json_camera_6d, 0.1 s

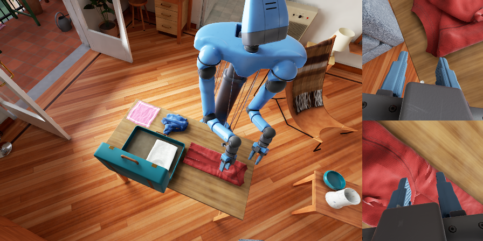R 289 319 1252, -17 84 51, -86 13 -50, 41. L 501 277 1297, -33 88 34, -58 -47 66, 45. Base. Camera 1310, 4 -53 -85
{"right": {"position": [0.289, 0.319, 1.252], "rotation": [0.488, 0.523, -0.699, -0.856, 0.131, -0.499], "gripper": 0.041}, "left": {"position": [0.501, 0.277, 1.297], "rotation": [-0.746, -0.021, -0.666, -0.579, -0.475, 0.663], "gripper": 0.045}, "base": [0.000, 0.000, 0.000]}

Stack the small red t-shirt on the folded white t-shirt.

{"right": {"position": [0.301, 0.332, 1.247], "rotation": [0.350, 0.547, -0.760, -0.924, 0.067, -0.378], "gripper": 0.045}, "left": {"position": [0.498, 0.281, 1.298], "rotation": [-0.648, 0.018, -0.762, -0.670, -0.488, 0.559], "gripper": 0.045}, "base": [0.000, 0.000, 0.000]}
